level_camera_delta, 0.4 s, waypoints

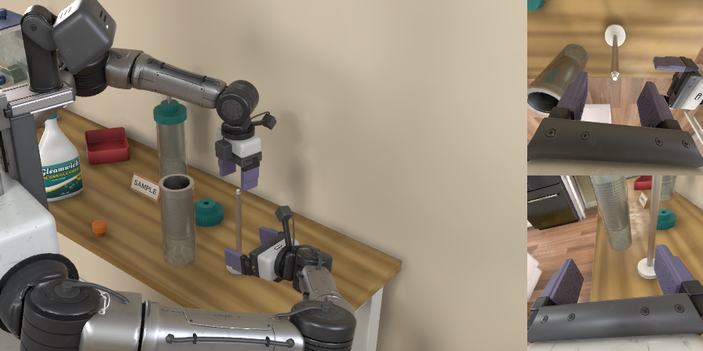R -23 920 1273, -73 14 67, 67 1 74, 94. L -46 815 1384, 0 100 0, 62 0 -78, 66. Base. Camera 1061, 1 51 86, 100 -1 0

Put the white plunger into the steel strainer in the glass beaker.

R500500500 L500554499500500500475
